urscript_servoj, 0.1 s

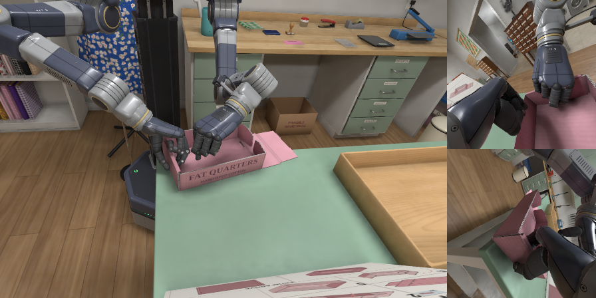R joints 49 92 -109 96 -66 27 107, 528 -111 824, 48 4 -88, -4 100 3, 10, tips 14 24 124, 19 50 121, 4 48 119, -10 44 56, -21 40 53. L joints -15 49 4 70 43 -82 -49, 588 -66 886, 13 -33 -93, -33 87 -36, 0, tips 21 -43 80, 18 -44 123, 6 -44 74, -10 -40 66, -22 -38 60. Torso joints 470. Base. Camera 1032 -237 1310, -68 36 -64, 41 91 8
servoj([0.8621, 1.6094, -1.8998, 1.6711, -1.1527, 0.4704, 1.8762]) # right
rq_move(229) # right
set_thumb([0.014, 0.024, 0.124]) # right
set_index([0.019, 0.050, 0.121]) # right
set_middle([0.004, 0.048, 0.119]) # right
set_ring([-0.010, 0.044, 0.056]) # right
set_little([-0.021, 0.040, 0.053]) # right
servoj([-0.2618, 0.8538, 0.0703, 1.2202, 0.7543, -1.4337, -0.8563]) # left
rq_move(255) # left
set_thumb([0.021, -0.043, 0.080]) # left
set_index([0.018, -0.044, 0.123]) # left
set_middle([0.006, -0.044, 0.074]) # left
set_ring([-0.010, -0.040, 0.066]) # left
set_little([-0.022, -0.038, 0.060]) # left
set_torso([0.470])
set_base([0.000, 0.000, 0.0000])

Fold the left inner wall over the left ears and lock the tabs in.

servoj([0.8623, 1.6047, -1.9029, 1.6687, -1.1539, 0.4697, 1.8741]) # right
rq_move(235) # right
set_index([0.019, 0.047, 0.120]) # right
set_middle([0.004, 0.045, 0.117]) # right
set_ring([-0.010, 0.045, 0.057]) # right
set_little([-0.021, 0.041, 0.054]) # right
servoj([-0.2620, 0.8527, 0.0703, 1.2196, 0.7543, -1.4327, -0.8571]) # left
set_thumb([0.021, -0.044, 0.080]) # left
set_index([0.018, -0.045, 0.123]) # left
set_base([0.000, 0.000, 0.0004])
